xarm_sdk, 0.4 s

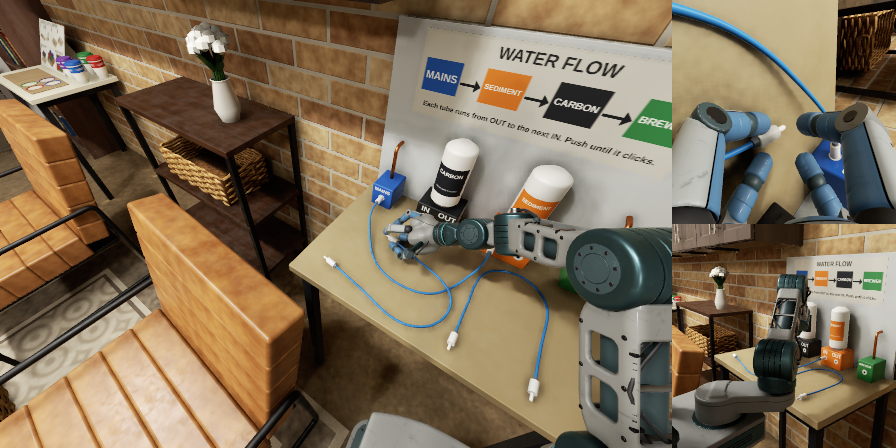R 589 302 37, 27 72 -64, 82 17 54, 42, tips 0 -31 157, 30 0 157, 0 30 157, -30 0 158. Base. Camera 12 201 657, 62 32 -72, 46 -89 0
arm.set_servo_cartesian([588.6, 302.3, 37.4, 140.1, -33.0, 126.3])
arm.set_gripper_position(223)
arm.move_thumb(0.0, -30.9, 157.1)
arm.move_index(30.1, 0.0, 157.3)
arm.move_middle(0.0, 30.2, 157.4)
arm.move_ring(-30.2, 0.0, 157.5)
base.move(0.0, 0.0, 0.0)

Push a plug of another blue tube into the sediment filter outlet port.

arm.set_servo_cartesian([588.6, 303.2, 33.9, 139.9, -33.0, 126.3])
arm.move_index(30.4, 0.0, 157.5)
arm.move_middle(0.0, 30.6, 157.5)
arm.move_ring(-30.3, 0.0, 157.9)
